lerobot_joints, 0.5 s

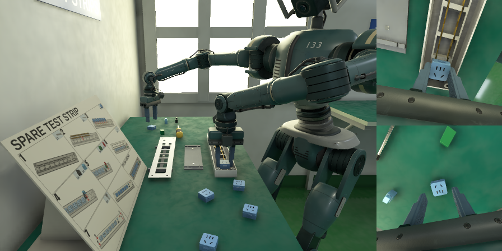R joints 83 77 -101 68 -85 73 -129, 419 -594 59, 0 0 -100, 87 49 0, 50. L joints 86 8 -108 94 -96 72 -33, 389 -32 32, 0 0 -100, -86 51 0, 33. Torso joints 390. Base. Camera 884 560 402, -49 -82 -30, -86 51 0
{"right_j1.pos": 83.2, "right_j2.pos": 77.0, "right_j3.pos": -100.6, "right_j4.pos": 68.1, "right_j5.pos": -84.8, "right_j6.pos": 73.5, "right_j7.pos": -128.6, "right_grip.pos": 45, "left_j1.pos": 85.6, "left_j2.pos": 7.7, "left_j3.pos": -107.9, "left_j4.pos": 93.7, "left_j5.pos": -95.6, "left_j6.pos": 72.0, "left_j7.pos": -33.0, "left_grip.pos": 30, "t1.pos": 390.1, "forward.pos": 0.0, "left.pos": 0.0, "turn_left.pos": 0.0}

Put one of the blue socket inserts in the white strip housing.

{"right_j1.pos": 80.9, "right_j2.pos": 75.9, "right_j3.pos": -101.0, "right_j4.pos": 66.4, "right_j5.pos": -83.8, "right_j6.pos": 71.1, "right_j7.pos": -129.4, "right_grip.pos": 45, "left_j1.pos": 85.5, "left_j2.pos": 7.6, "left_j3.pos": -107.9, "left_j4.pos": 93.7, "left_j5.pos": -95.6, "left_j6.pos": 71.9, "left_j7.pos": -33.0, "left_grip.pos": 0, "t1.pos": 390.0, "forward.pos": 0.0, "left.pos": 0.0, "turn_left.pos": 0.0}
